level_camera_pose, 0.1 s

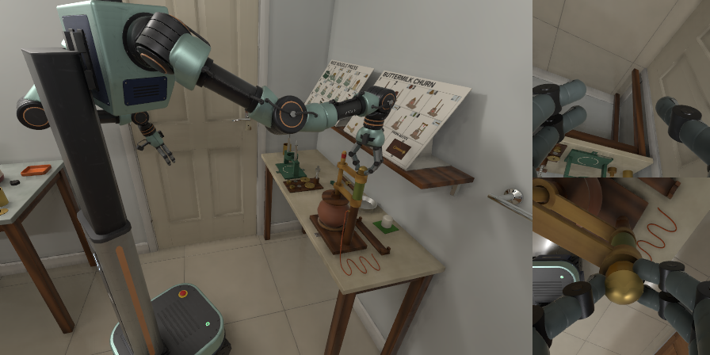R 344 403 816, -1 100 0, 74 1 -67, 19, tips 0 -18 144, 12 17 146, -12 18 146. L -446 529 1125, 29 93 23, -64 1 77, 54, tips 0 36 146, 12 -35 146, -12 -35 147. Base. Camera 758, 1 48 88, 100 -3 0
R586601454499600500574501433019t500500500i500500500m500500500 L388632531529593523436501577054t500500500i500500500m500500500 B500500500

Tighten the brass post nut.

R586601454499600500537501407004t500531483i500476489m500475488
